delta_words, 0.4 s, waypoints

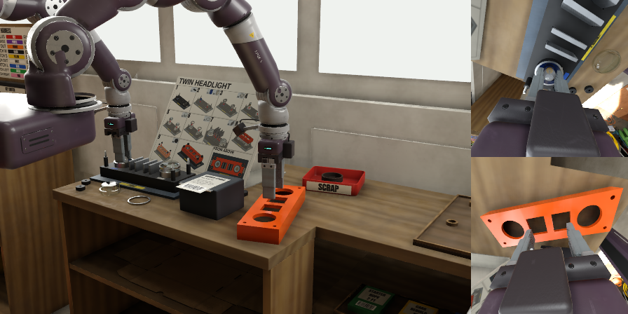R 83 396 1140, 0 100 0, -32 0 -95, 67. L -333 404 1455, 1 100 1, -34 1 -94, 24. Base. Camera 470, 0 27 96, 100 1 0

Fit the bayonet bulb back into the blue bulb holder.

R right 0 L up 1 tipaway 0 open 40 B500500500
